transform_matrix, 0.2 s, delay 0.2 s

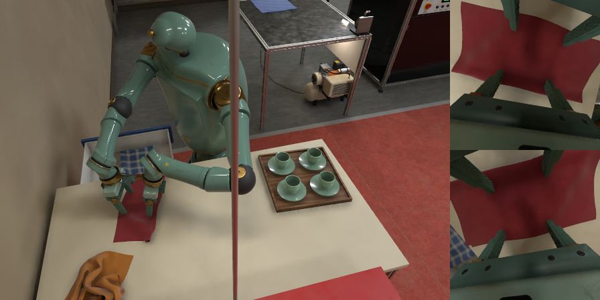R 533 137 836, -11 10 -99, 68 73 -1, 85. L 469 206 835, 17 -15 -97, -66 -75 0, 86. Base. Camera 727 931 1774, -47 -55 -69, -74 67 -2
right matrix: -0.720 0.685 -0.115 0.533 0.677 0.729 0.101 0.137 0.153 -0.005 -0.988 0.836; gripper: 0.085
left matrix: 0.732 -0.660 0.169 0.469 -0.644 -0.751 -0.147 0.206 0.224 -0.001 -0.974 0.835; gripper: 0.086
base: 0.000 0.000 0.000

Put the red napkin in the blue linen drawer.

right matrix: -0.719 0.686 -0.112 0.533 0.678 0.728 0.101 0.137 0.151 -0.004 -0.989 0.821
left matrix: 0.730 -0.661 0.172 0.470 -0.644 -0.750 -0.149 0.205 0.228 -0.002 -0.974 0.821
